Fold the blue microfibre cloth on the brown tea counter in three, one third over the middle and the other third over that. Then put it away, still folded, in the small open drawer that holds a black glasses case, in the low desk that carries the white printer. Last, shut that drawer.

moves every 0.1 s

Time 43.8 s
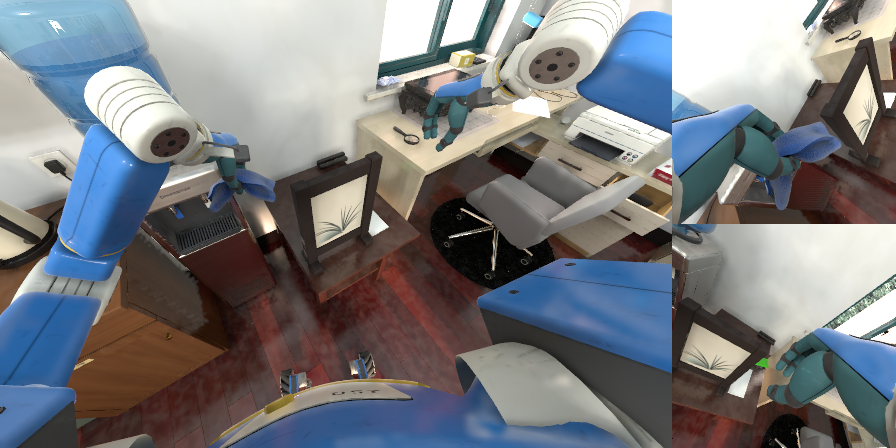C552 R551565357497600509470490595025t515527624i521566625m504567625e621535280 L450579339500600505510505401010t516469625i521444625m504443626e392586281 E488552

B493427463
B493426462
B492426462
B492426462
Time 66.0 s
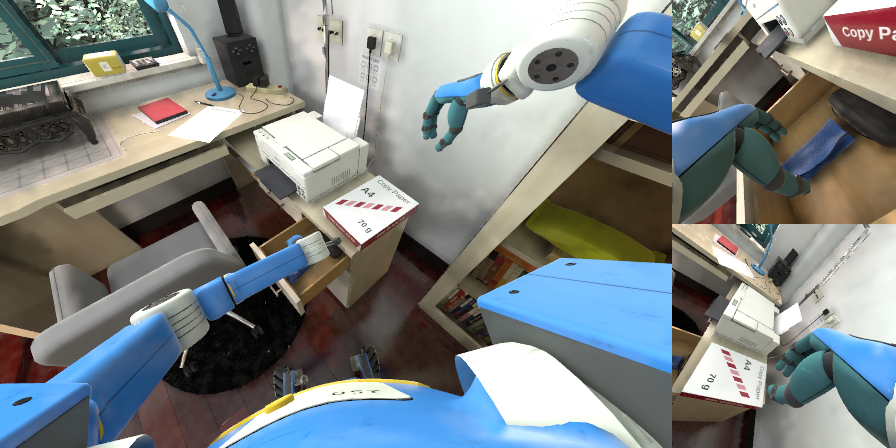C552 R551565357497600509470490595025t515527624i521566625m504567625e625535280 L469674352500600500567500426074t515498624i522409625m504408625e423610279 E488551

L479471491503500496500e468496489
L474479482507501493500e459500476
L471489474509501491500e455502464
L470495470510502490500e455502457
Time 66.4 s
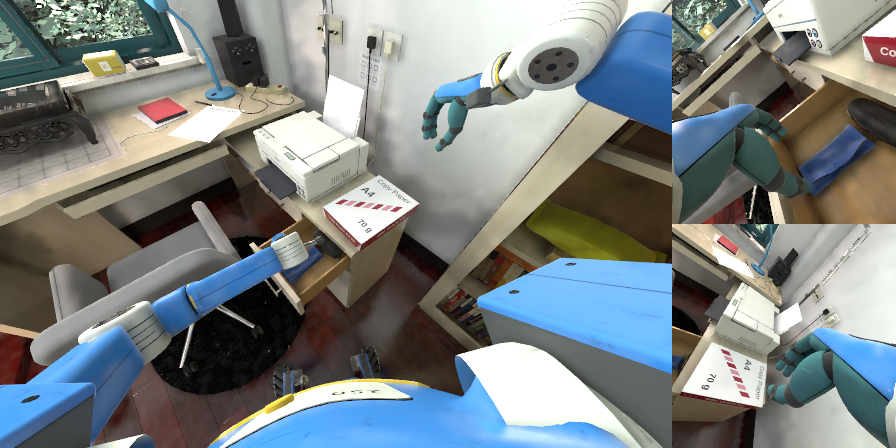C552 R551565357497600509470490595025t515527624i521566625m504567625e625535280 L459664345509599509567501425074t515498624i522409625m504408625e406609269 E488552

L471499469510502489500e458499453
L471501468510502489500e460495450
L472502469510501489500e465491449
L473505470510501489500e470490450
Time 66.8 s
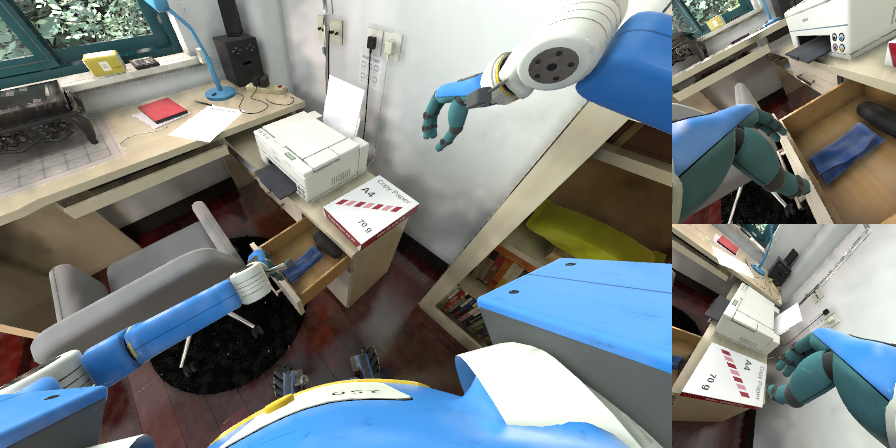C552 R551565357497600509470490595025t515527624i521566625m504567625e626535280 L448665333524594523565502424074t515498624i522409625m504408625e389608249 E488552

L479513476507501492500
L487521485504501496500
L494525494
L499527498
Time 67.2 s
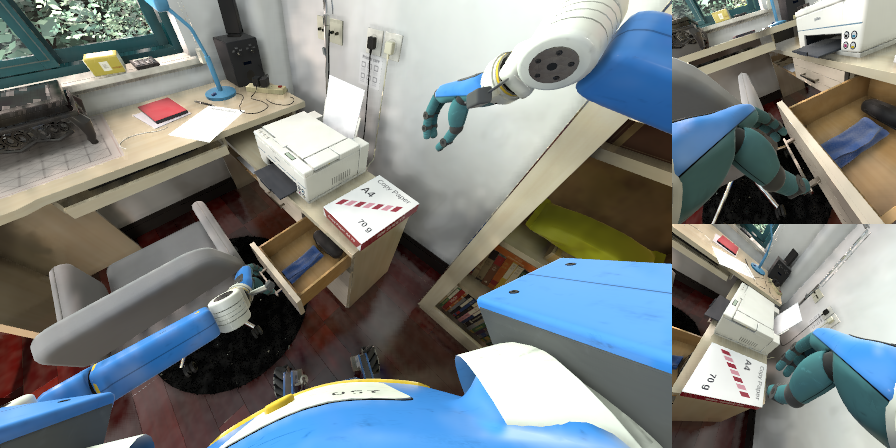C552 R551564357497600509470490595025t515527624i521566625m504567625e626535280 L442671327532590529564502423074t515498624i522409625m504408625e385607237 E488552

L501523500
L500518500e507506501
L500508500e503502502
L500502500e501500502
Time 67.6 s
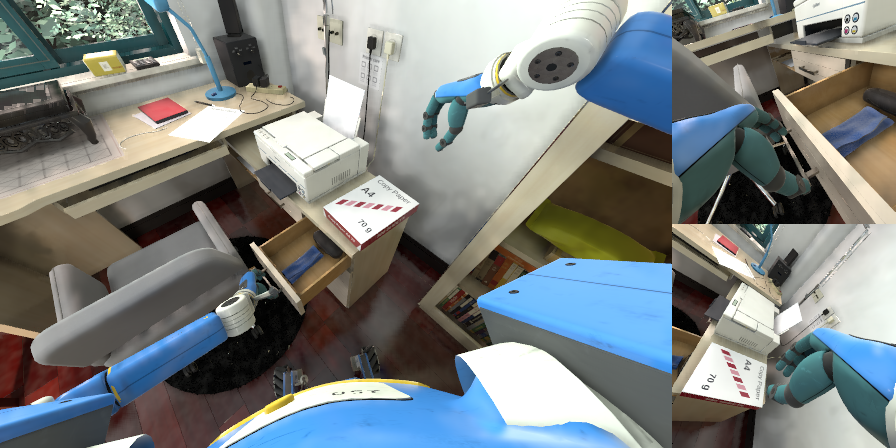C552 R551565357497600509470490595025t515527624i521566625m504567625e626535280 L442680327532590529564502423074t515498624i522409625m504408625e388610236 E488552

hold
hold
hold
hold
L505498504
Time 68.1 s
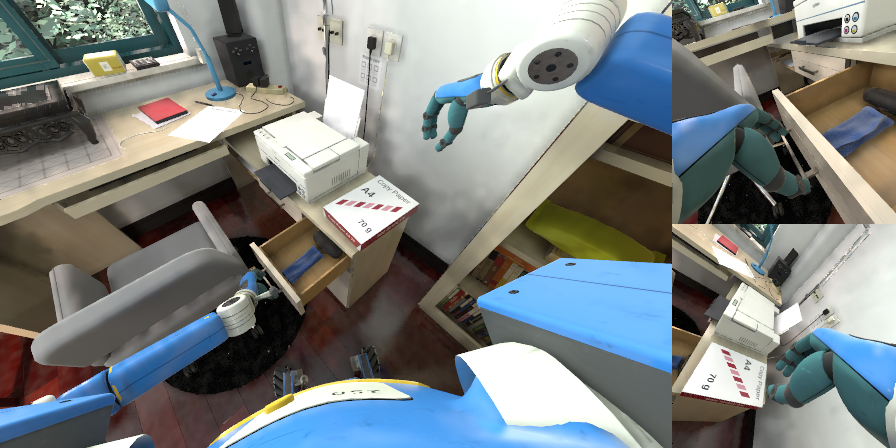C552 R551565357497600509470490595025t515527624i521566625m504567625e626535280 L442681327532590529564502423074t515498624i522409625m504408625e388610237 E488552

L511498510
L515499513
L516500514
L523498519501501499500
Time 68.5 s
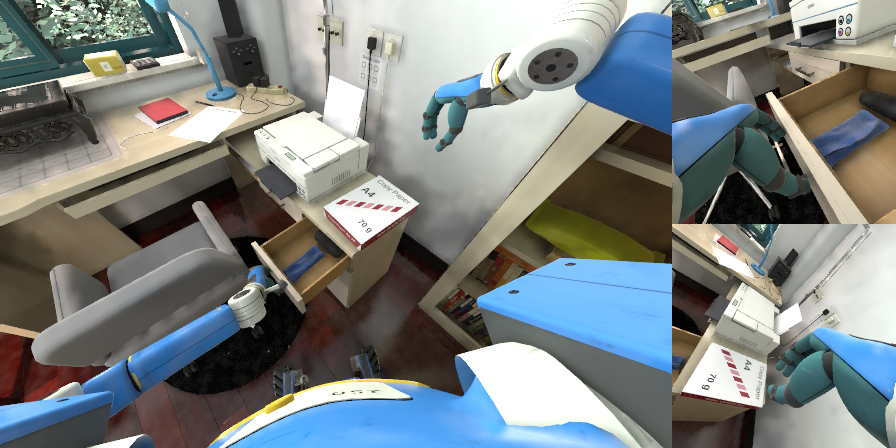C552 R551565357497600509470490595025t515527624i521566625m504567625e626535280 L447681332531591529565502424074t515498624i518409625m504408625e393613241 E488552

L530498526i502500501e521509527
L534498530e525508532
L537498532i503499501e529508533
L537499531e531506532
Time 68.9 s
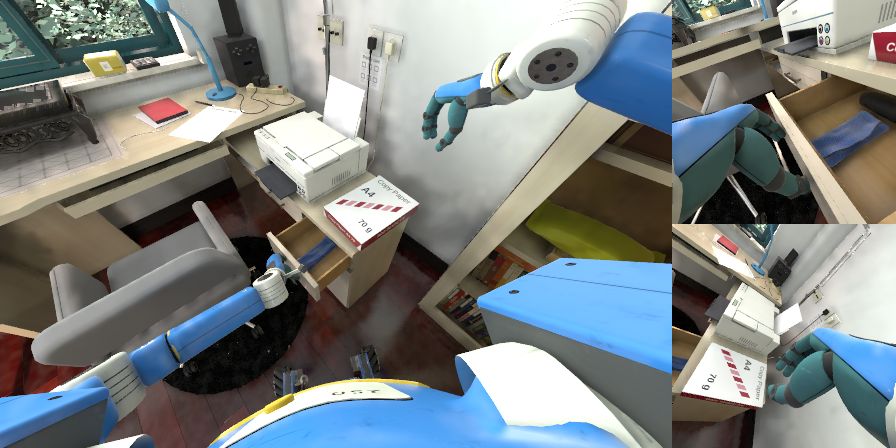C552 R551565357497600509470490595025t515527624i521566625m504567625e626535280 L461681344531590529565502424073t515498624i517410626m504408625e403617252 E488552

L537499531i504499500e532504531
L536498531i505499500e534502530
L536498531e534500529
L534498529i506499500e533498528
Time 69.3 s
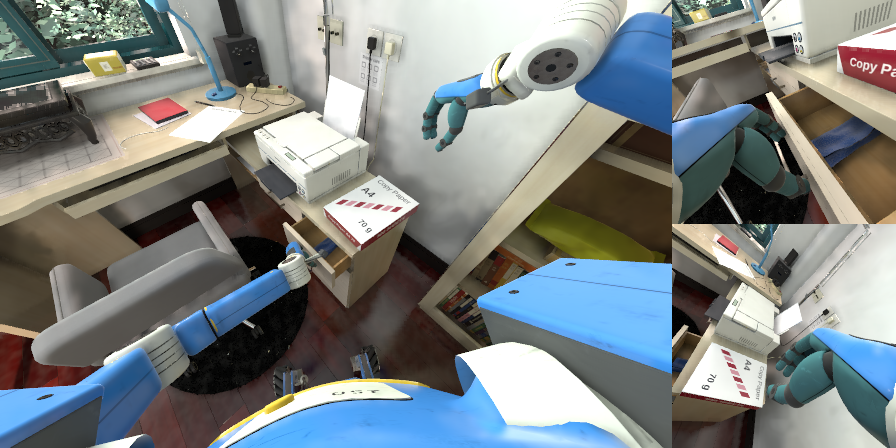C552 R551565357497600509470490595025t515527624i521566625m504567625e626535280 L473681355531590529565502424074t515498624i518409625m504408625e417618264 E488552

L533498528i506499500e533496526
L529497525i507499500e531494523
L526497522i507499500e528493520
L522497518
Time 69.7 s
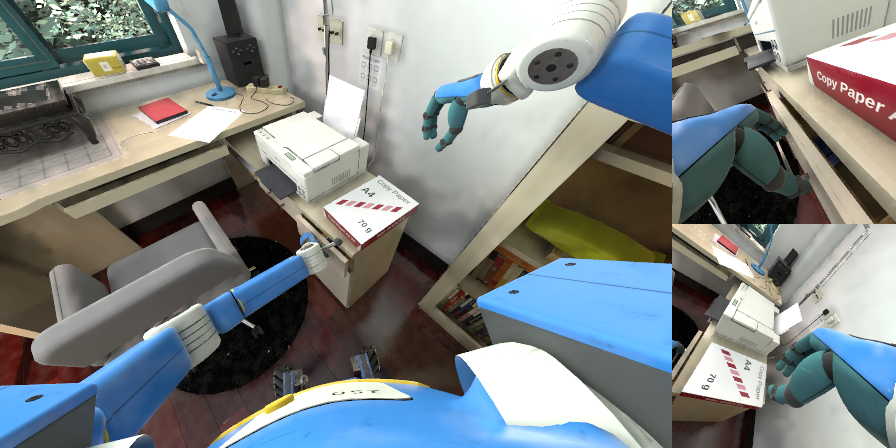C552 R551565357497600509470490595025t515527624i521566625m504567625e626535280 L485681366531591529565502424074t515498624i522409625m504408625e429616273 E488552

L518496514
L511496508
hold
hold
Li503500500
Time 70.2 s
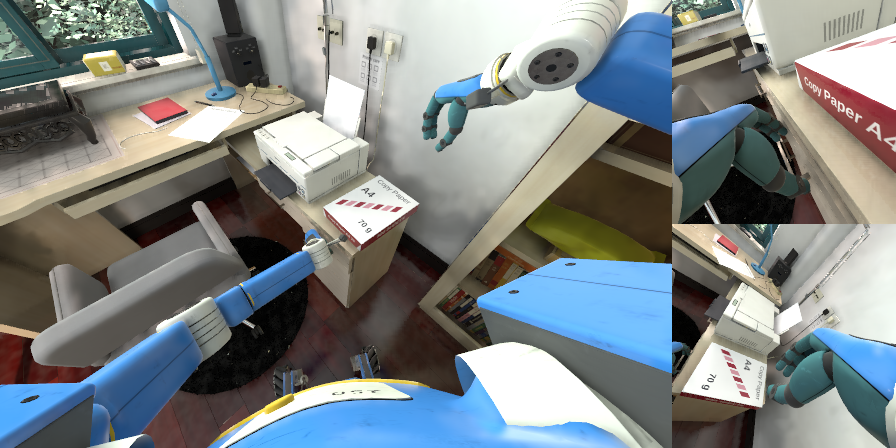C552 R551565357497600509470490595025t515527624i521566625m504567625e626535280 L488681368531590529565502424074t515498624i522409625m504408625e434615276 E488552

L505496502
L507495503502502499500
L508494503
L508495503502503499500
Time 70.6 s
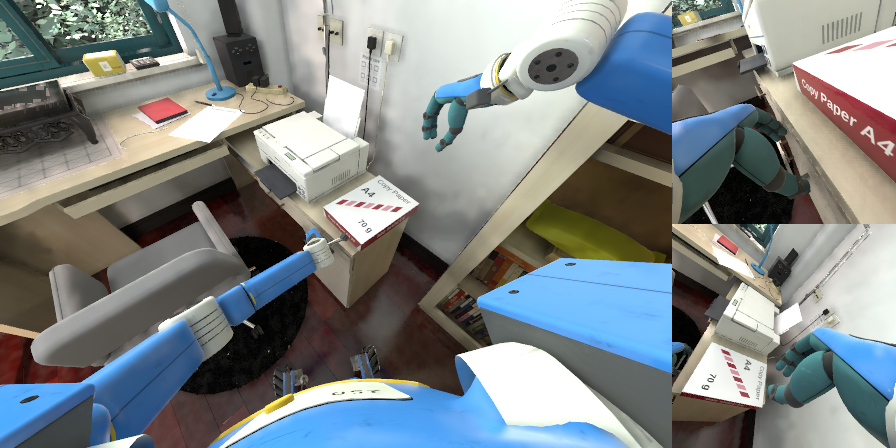C552 R551565357497600509470490595025t515527624i521566625m504567625e626535280 L489681369532590530565502424074t515498624i522408625m504408625e435615276 E488552

L508496504i503500501
L507496504
L507496504
L507497504i503500500
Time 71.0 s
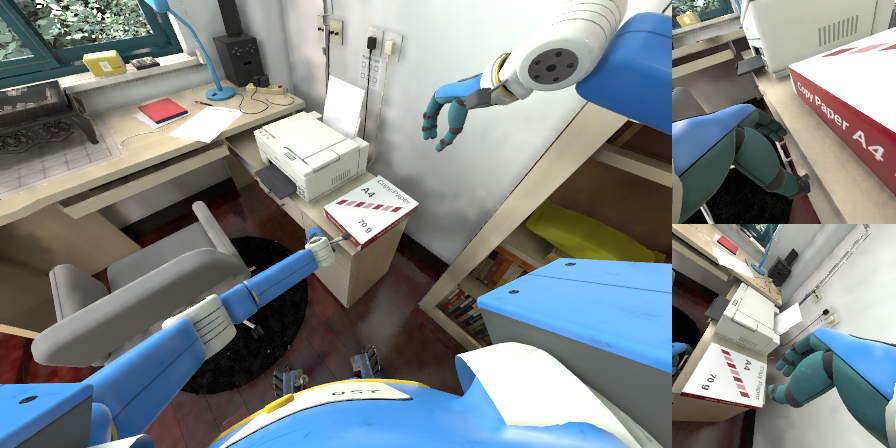C552 R551565357497600509470490595025t515527624i521566625m504567625e626535280 L490680370532590530564503424074t515498624i520409626m504408625e436614277 E488552

L508497504
L508497504
L500498498500501499500i506499500
hold
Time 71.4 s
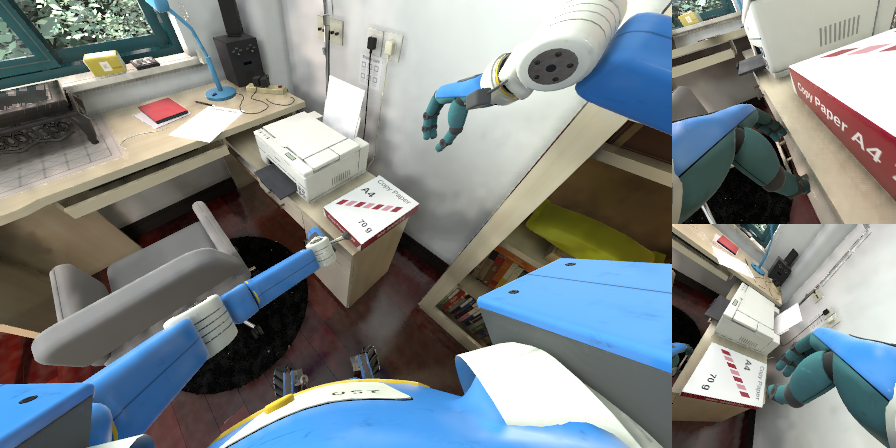C552 R551565357497600509470490595025t515527624i521566625m504567625e626535280 L490680370532590530565502424074t515498624i522408626m504408625e437615277 E488552

hold
hold
hold
L502498501501502500500
L500496497501503499500
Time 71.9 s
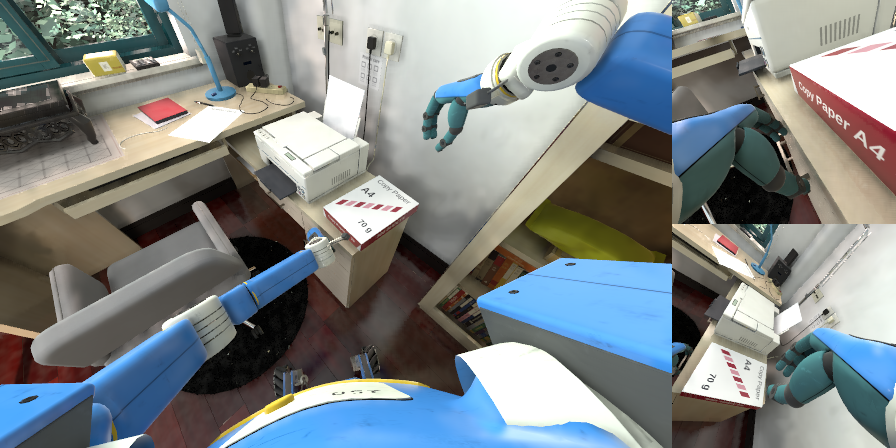C552 R551565357497600509470490595025t515527624i521566625m504567625e626535280 L489680370532590530565503424074t515498624i522409626m504408625e436615277 E488552

L495494491i502500500
L488491484500503499500
L482490479500502500500i498500500
L482485476i497500500
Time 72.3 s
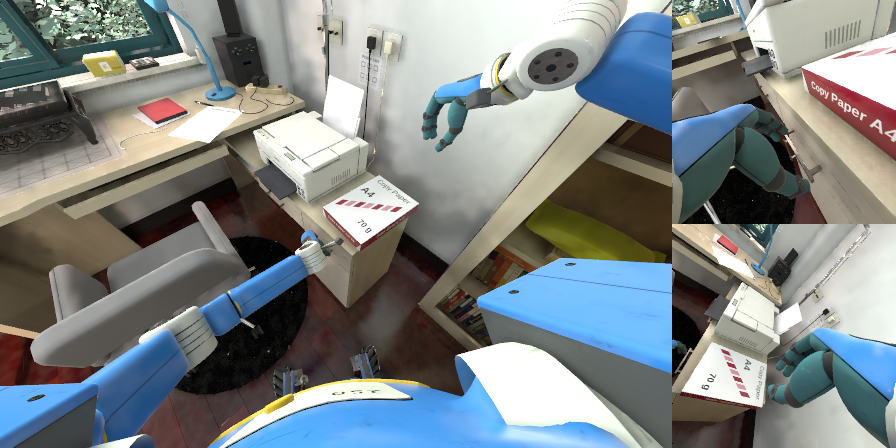C552 R551565357497600509470490595025t515527624i521566625m504567625e625535280 L484677363533590529562502422074t515498624i523408626m504408625e427617272 E488552

L485481476e473501486
L489478477
L491476478
L493477480
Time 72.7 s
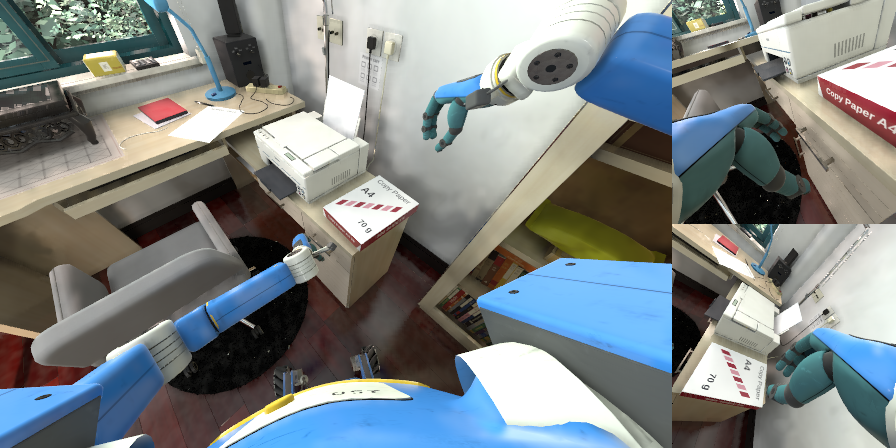C552 R551565357497600509470490595025t515527624i521566625m504567625e625535280 L480668354533590529562503422074t515498624i521408626m504408625e417617266 E488552

L494480484
L495487488
hold
hold
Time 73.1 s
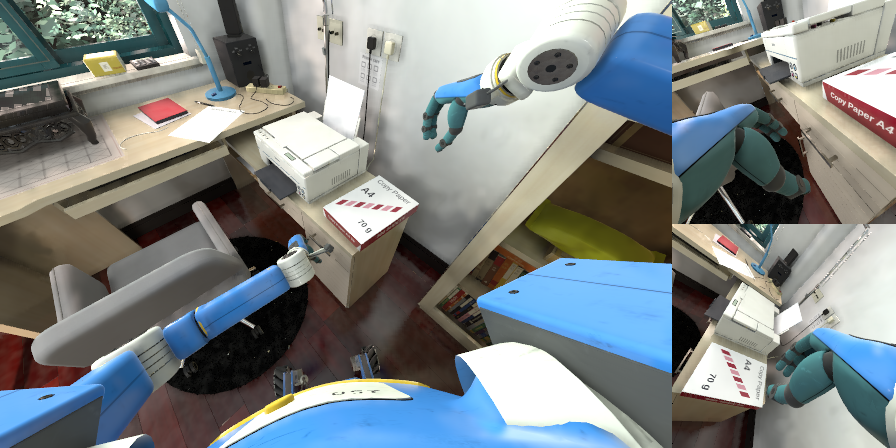C552 R551565357497600509470490595025t515527624i521566625m504567625e625535280 L478664350533590529562502422074t515498624i521408626m504408625e413617263 E488552

hold
hold
hold
hold
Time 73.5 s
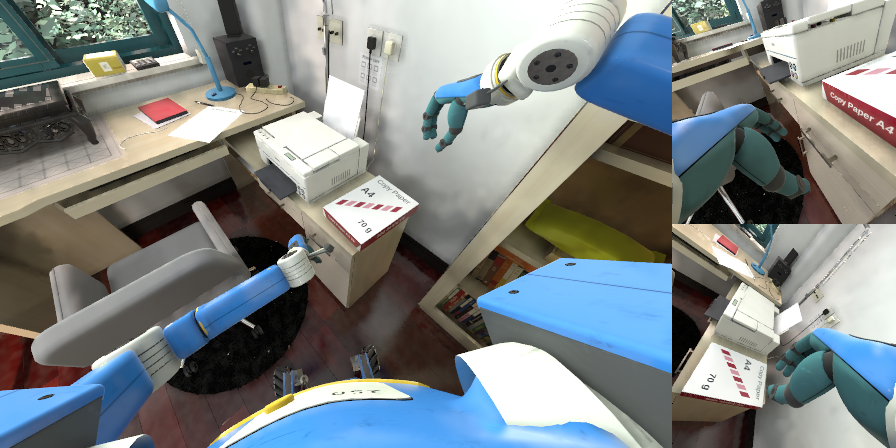C552 R551565357497600509470490595025t515527624i521566625m504567625e625535280 L479664350533590529562502422074t515498624i521408626m504408625e413617263 E488552

hold
hold
hold
hold
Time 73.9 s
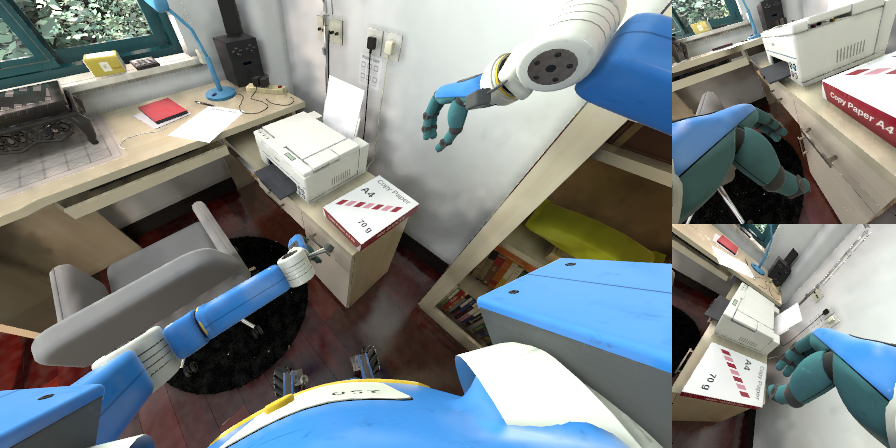C552 R551565357497600509470490595025t515527624i521566625m504567625e625535280 L479664350533590529562502422074t515498624i521408626m504408625e413617263 E488552

done
